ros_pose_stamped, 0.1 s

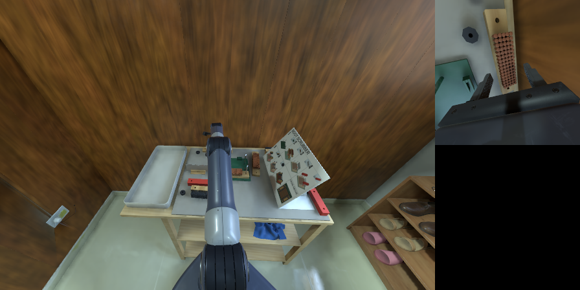R 599 -553 898, 29 -35 -89, 70 -55 45, 71. Base. Camera 1 88 1566, 54 -58 -61, -73 -68 0
pose: {position: {x: 0.5992, y: -0.5532, z: 0.8981}, orientation: {x: 0.879, y: 0.415, z: 0.058, w: 0.229}}
gripper: {position: 0.0705}
base: {forward: 0.0000, left: 0.0000, turn_left: 0.000}

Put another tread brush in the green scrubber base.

pose: {position: {x: 0.6055, y: -0.5557, z: 0.8787}, orientation: {x: 0.905, y: 0.352, z: 0.083, w: 0.223}}
base: {forward: 0.0000, left: 0.0001, turn_left: 0.000}
